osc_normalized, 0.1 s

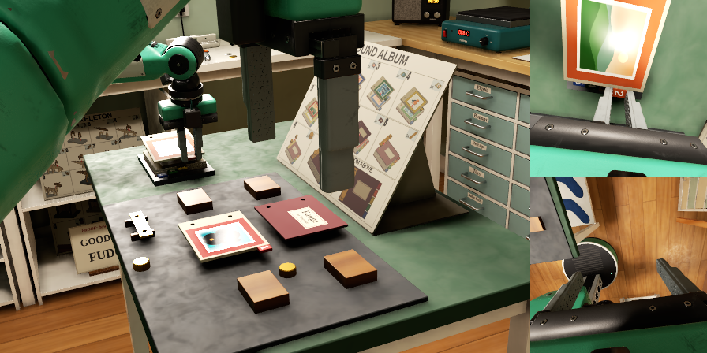R 411 -373 334, 0 0 -100, 0 -100 0, 110. L 559 454 51, 1 12 -99, 100 -4 0, 19. Camera 234 -752 474, 35 86 -36, 92 -40 -6

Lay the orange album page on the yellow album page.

[0.000, 0.000, 0.000, 0.000, 0.000, 0.000, -1.00, 0.001, 0.005, 0.025, -0.059, 0.006, 0.000, 1.00]
